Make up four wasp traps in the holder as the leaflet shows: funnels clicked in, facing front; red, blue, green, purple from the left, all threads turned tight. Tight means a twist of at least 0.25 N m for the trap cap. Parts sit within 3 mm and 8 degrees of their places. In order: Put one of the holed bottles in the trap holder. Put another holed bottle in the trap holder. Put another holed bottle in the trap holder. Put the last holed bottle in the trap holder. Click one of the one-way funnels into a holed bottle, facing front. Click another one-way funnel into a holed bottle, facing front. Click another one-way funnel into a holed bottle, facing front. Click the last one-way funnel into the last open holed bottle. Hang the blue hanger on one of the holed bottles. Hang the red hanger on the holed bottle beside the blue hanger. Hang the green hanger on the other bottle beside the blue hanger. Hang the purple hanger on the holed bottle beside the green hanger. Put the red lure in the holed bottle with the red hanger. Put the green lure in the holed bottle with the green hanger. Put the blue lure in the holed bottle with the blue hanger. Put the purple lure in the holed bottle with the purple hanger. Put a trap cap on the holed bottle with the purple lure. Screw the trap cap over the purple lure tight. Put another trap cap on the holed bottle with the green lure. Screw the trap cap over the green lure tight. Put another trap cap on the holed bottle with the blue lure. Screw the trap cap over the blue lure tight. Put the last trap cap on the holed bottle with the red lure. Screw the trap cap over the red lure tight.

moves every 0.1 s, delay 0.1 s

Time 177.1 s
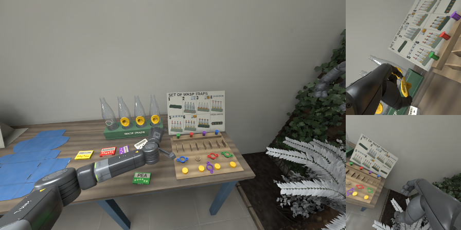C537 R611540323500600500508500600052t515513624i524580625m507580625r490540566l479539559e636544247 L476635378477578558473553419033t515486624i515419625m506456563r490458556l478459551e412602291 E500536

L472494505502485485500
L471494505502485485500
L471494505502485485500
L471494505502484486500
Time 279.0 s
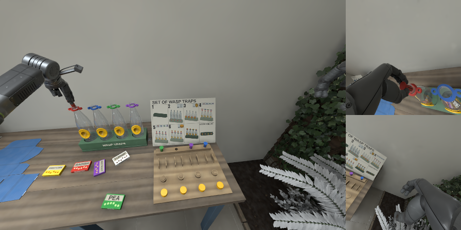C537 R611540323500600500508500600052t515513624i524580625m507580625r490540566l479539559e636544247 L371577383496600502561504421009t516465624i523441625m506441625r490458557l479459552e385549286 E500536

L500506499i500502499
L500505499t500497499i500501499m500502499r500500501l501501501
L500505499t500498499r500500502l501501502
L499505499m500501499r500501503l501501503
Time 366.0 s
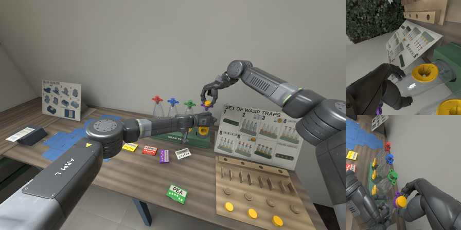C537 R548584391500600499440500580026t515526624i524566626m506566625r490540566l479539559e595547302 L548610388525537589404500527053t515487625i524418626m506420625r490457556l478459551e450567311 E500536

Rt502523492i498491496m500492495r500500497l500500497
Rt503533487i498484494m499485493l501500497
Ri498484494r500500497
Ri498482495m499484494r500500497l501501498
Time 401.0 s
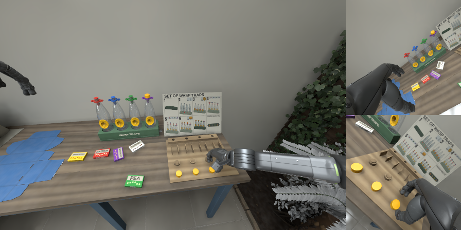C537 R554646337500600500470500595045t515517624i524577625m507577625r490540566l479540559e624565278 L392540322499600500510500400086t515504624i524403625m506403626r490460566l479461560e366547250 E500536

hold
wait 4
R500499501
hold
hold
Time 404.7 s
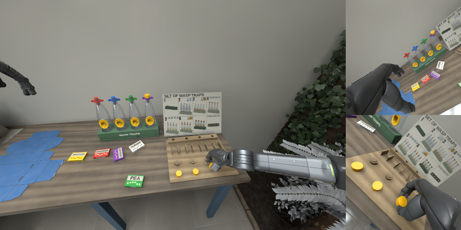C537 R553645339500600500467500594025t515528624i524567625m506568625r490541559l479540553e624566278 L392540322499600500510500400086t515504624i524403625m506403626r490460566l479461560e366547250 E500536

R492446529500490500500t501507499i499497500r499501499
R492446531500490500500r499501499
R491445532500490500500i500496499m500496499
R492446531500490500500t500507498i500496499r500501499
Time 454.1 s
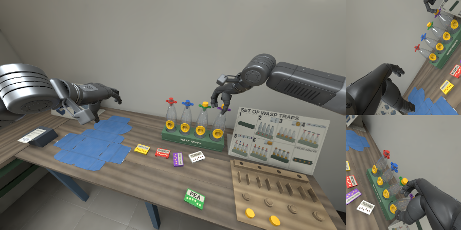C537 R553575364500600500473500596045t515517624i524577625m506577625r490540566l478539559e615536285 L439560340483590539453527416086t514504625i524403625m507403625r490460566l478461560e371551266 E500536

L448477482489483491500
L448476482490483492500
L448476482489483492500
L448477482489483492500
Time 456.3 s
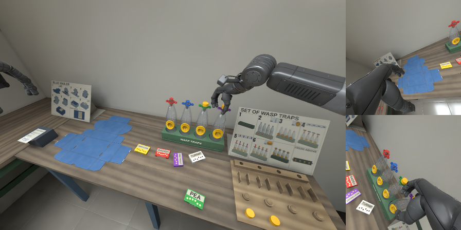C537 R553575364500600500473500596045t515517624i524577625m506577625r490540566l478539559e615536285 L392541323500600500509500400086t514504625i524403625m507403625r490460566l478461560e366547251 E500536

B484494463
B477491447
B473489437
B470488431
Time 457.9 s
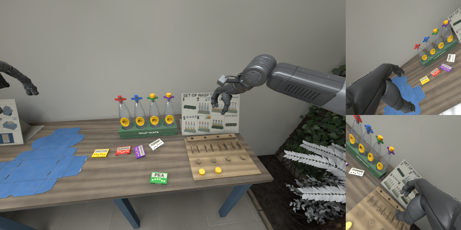C537 R553575364501600500473500596045t515517624i524577625m506577625r490540566l478539559e616536285 L392541323500600500509500400086t514504625i524403625m507403625r490460566l478461560e367547250 E500536

hold
hold
R503518493500499500500
R505537485500497500500
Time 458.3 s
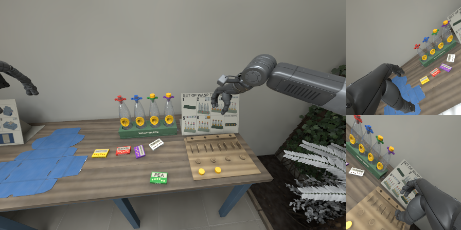C537 R553575364500600500473500596045t515517624i524577625m506577625r490540566l478539559e615536285 L392541323500600500509500400086t514504625i524403625m507403625r490460566l478461560e366547251 E500536

R507551480500496500500
R507551480500496501500
R507551480500496501500e514520487
R506551480500496500500e512518488
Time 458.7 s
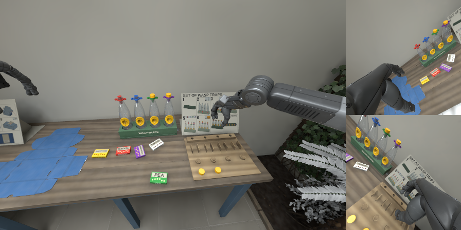C537 R555591358500600500469500595045t515517624i524577625m506577625r490540566l478539559e621544282 L392541323500600500509500400086t514504625i524403625m507403625r490460566l478461560e366547251 E500536

R506550481500496500500e510517489
R506551480500496500500
R506551480500496500500
R506551480500496500500
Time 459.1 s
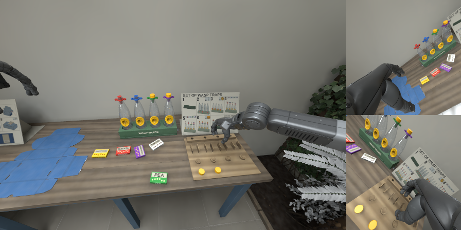C537 R557611351500600500464500593045t515517624i524577625m506577625r490540566l478539559e625551277 L392541323500600500509500400086t514504625i524403625m507403625r490460566l478461560e367547251 E500536

R506551481500496500500
R506551481500496501500
R506551481500496501500e503517494
R506549481500496500500
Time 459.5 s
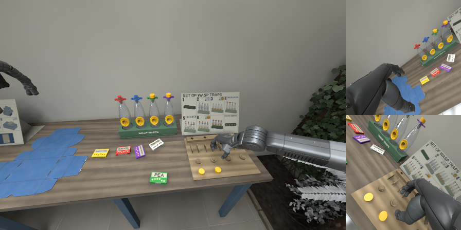C537 R559630344500600500459500591045t515517624i524577625m506577625r490540566l478539559e627559274 L392541323500600500509500400086t514504625i524403625m507403625r490460566l478461560e366547251 E500536

R505538485500497500500
R503525490500498500500
R502512496
hold
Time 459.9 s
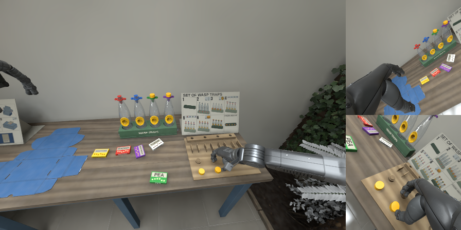C537 R561645338500600500455500589045t515517624i524577625m506577625r490540566l478539559e628564272 L392540323500600500509500400086t514504625i524403625m507403625r490460566l478461560e366547251 E500536

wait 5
R500499500
hold
hold
R501508498
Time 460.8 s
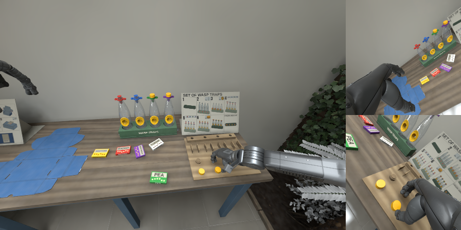C537 R561646338500600500455500589045t515517624i524577625m506577625r490540566l478539559e628564272 L392540323500600500509500400086t514504625i524403625m507403625r490460566l478461560e366547251 E500536

R502516496500499500500
R503521496
R502518498
R501511500
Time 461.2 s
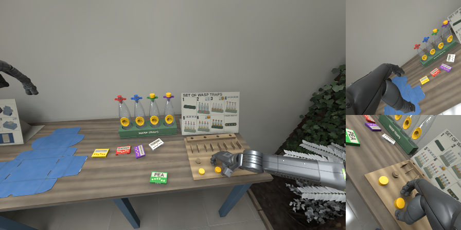C537 R561652337500600500454500589045t515517624i524577625m506577625r490540566l478539559e627567272 L392540323500600500509500400086t514504625i524403625m507403625r490460566l478461560e366547251 E500536

R500505499
R501500500
Rt500502500i500498500m500498500
Rt500508500i500492500m500492500
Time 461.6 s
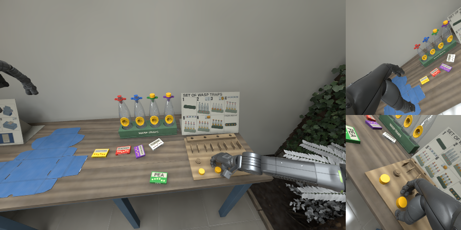C537 R561654337500600500454500589045t515517624i524577625m506577625r490540566l478539559e627568273 L392540323500600500509500400086t514504625i524403625m507403625r490460566l478461560e367547251 E500536

Rt500505500i500494500m500494500
Rt500505500i499499500m500499500r500500499
Rt500499500i500499500m500499500r500499500
Rt500503500i500496500m500495500
Ri500496500m500495500r500500501
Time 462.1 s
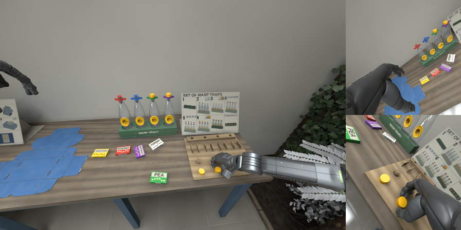C537 R561654337500600500454500589034t515523624i523571625m506572625r490540565l478539559e627568273 L392540323500600500509500400086t514504625i524403625m507403625r490460566l478461560e366547251 E500536

Rt500504500i500496500m500495500
Rt500504500i500497500
Rt500501500i500501500m500499500
Rt500505499i500499500m500498499r500500498l501500499
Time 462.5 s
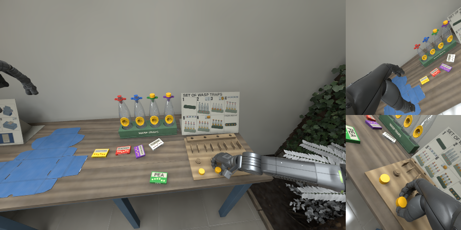C537 R561654337500600500454500589026t516525624i524566625m506567625r490540566l478539559e627568273 L392540323500600500509500400086t514504625i524403625m507403625r490460566l478461560e366547251 E500536

Rt500509498i499497499m500496498r500500497l501500497
Rr500500497
Rt500509498i499496499m500494498r500500497l500500497
Rr500500497
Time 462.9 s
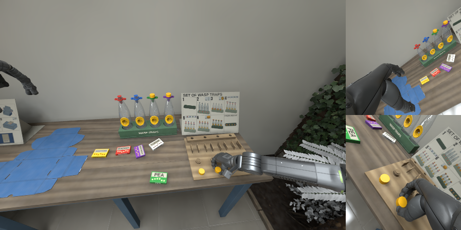C537 R561654337500600500454500589025t516527624i523566625m506567625r490540564l479539557e627568273 L392540323500600500509500400086t514504625i524403625m507403625r490460566l478461560e366547251 E500536

Rr500500497l500500498
Rr500500497l501501498
hold
R500492500r500501497l500501498
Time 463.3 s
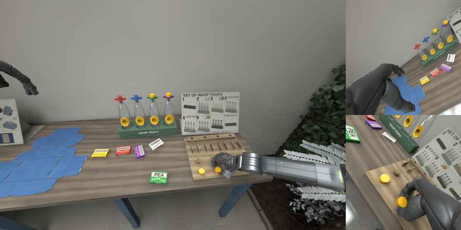C537 R561654337500600500454500589024t516526624i523565625m507566625r490540560l479540554e627568273 L392540323500600500509500400086t514504625i524403625m507403625r490460566l478461560e366547251 E500536

R500478501
R499462507501499500500
R498452516501496500500r499501499l500501499e501473503
R496448524500493500500
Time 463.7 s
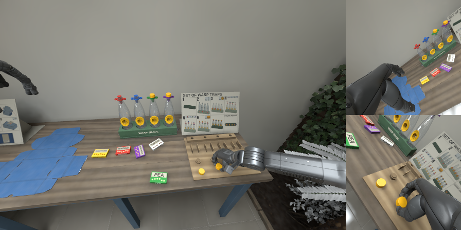C537 R561645338500600501454500589024t516526624i523565625m507566625r490541557l479541552e628565272 L392540323500600500509500400086t514504625i524403625m507403625r490460566l478461560e366547251 E500536

R495446528500491500500
R494447529499491500500r500501499l500500499
R495445529500491501500
R495445529500491501500
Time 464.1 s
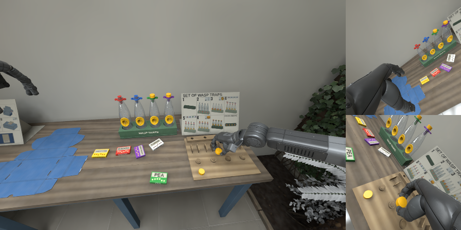C537 R559626349500600500444500583024t516526624i523565625m507566625r490542556l478542551e626555275 L392541323500600500509500400086t514504625i524403625m507403625r490460566l478461560e366547251 E500536

R496446528500491500500
R495446529500491500500e485482518
R495445529500491500500e483482519
R495445529500491500500e481483520
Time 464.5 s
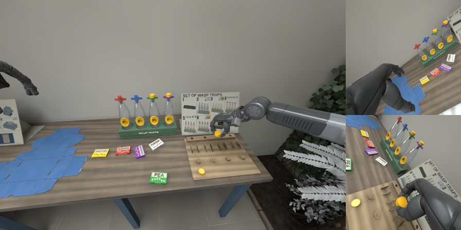C537 R557605360500600500435500576024t516526624i523565625m507566625r490542556l478542551e622549281 L392541323500600500509500400086t514504625i524403625m507403625r490460566l478461560e366548251 E500536

R495446528500491500500e478485522
R495445529500492500500e475485523
R495446529500492500500e471484524
R496457522500493500500e475487519
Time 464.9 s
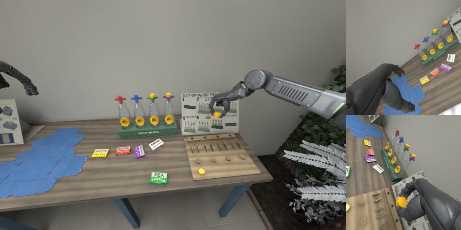C537 R555585371500600500427500568024t516526624i523565625m507566625r490542556l478542551e614542288 L392541323500600500509500400086t514504625i524403625m507403625r490460566l478461560e366547251 E500536

R498475512e485491510
hold
hold
hold
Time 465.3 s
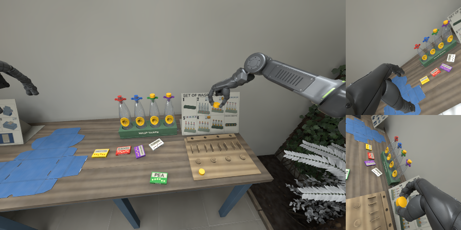C537 R554576376500600500423500564024t516526624i523565625m507566625r490542556l478542551e608538293 L392541323500600500509500400086t514504625i524403625m507403625r490460566l478461560e367547251 E500536

hold
hold
R501500499
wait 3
B502503503
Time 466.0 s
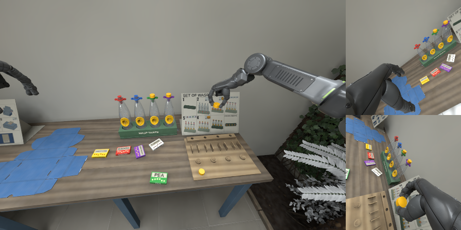C537 R554576376500600500423500564024t516526624i523565625m507566625r490542556l478542551e608539293 L392541323500600500509500400086t514504625i524403625m507403625r490460566l478461560e367547251 E500536

B506511513
B512524527
R496499501 B519537541
B524547551
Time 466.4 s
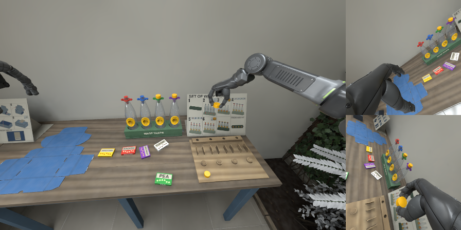C537 R553576376499600500423499564024t516526624i523565625m507566625r490542556l478542551e607539292 L391540323499600501509501400086t514504625i524403625m507403625r490460566l478461560e366547253 E500536

B526554559
Rt499509498i501497500r500501499 B527557563
B527557563
B526553559
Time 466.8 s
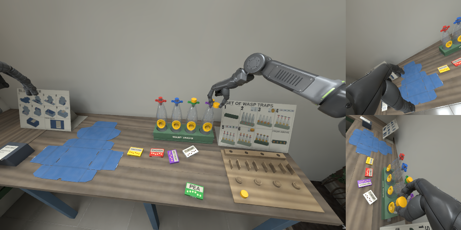C537 R554576376500600500423500564024t515527624i524565625m507566625r490543556l478542551e612538288 L392541323500600500509500400086t514504625i524403625m507403625r490460566l478461560e370547251 E500536

B522547551
B518537541
B512525528
B506511514
